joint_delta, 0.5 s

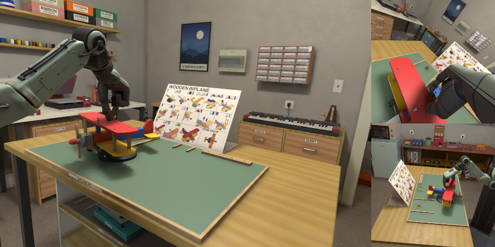R joints 61 0 129 11 -93 -14, 347 -352 171, 1 0 -100, 74 -67 1, 14, tips 14 34 149, 27 80 150, 8 54 85, -14 50 75. Torso joints 755. Base. Camera -495 -254 332, 89 -40 -22, -40 -91 5

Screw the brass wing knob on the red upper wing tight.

R500500500500500500486t495516499i506484498m500500500r500500499 B500500500
